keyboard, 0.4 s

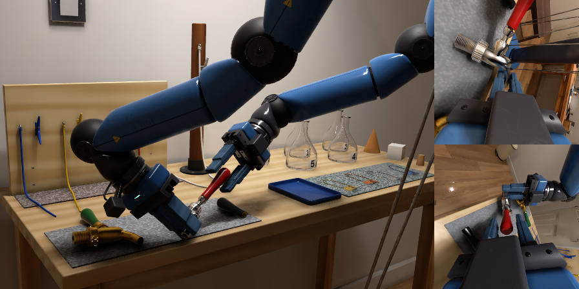R 16 268 900, -55 52 -66, -58 -80 -15, 40. L -40 327 779, 72 69 5, 62 -61 -50, 16. Camera 357, 1 22 98, 100 -3 0

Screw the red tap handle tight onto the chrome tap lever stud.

R> x40 L> x16
